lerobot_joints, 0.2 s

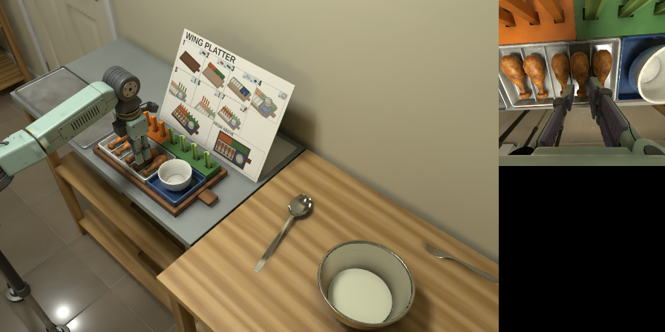R joints 105 103 -80 102 -76 97 3, 526 -390 72, 1 0 -100, -7 -100 0, 25. Torso joints 604. Base. Camera 28 -1244 1035, 51 45 -74, 66 -75 0
{"j1.pos": 105.0, "j2.pos": 102.5, "j3.pos": -80.1, "j4.pos": 101.6, "j5.pos": -75.7, "j6.pos": 96.6, "j7.pos": 2.6, "grip.pos": 21, "t1.pos": 603.6, "forward.pos": 0.0, "left.pos": 0.0, "turn_left.pos": 0.0}

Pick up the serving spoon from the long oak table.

{"j1.pos": 104.8, "j2.pos": 103.2, "j3.pos": -79.4, "j4.pos": 101.0, "j5.pos": -74.9, "j6.pos": 97.3, "j7.pos": 2.4, "grip.pos": 21, "t1.pos": 603.6, "forward.pos": 0.0, "left.pos": -0.1, "turn_left.pos": 0.0}
